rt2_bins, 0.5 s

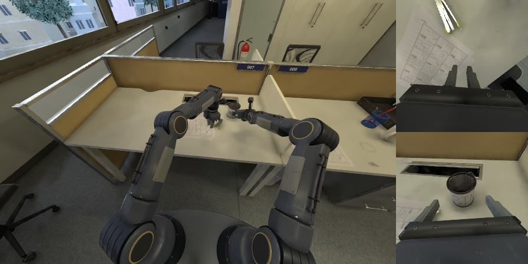R 790 -190 853, 83 22 -51, 25 -97 0, 110. L 641 -4 850, 0 1 -100, -81 -58 0, 21. Camera 53 8 1436, 66 7 -75, 11 -99 0

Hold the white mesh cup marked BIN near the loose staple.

0 130 129 127 128 128 128 0 129 127 127 127 128 127 205
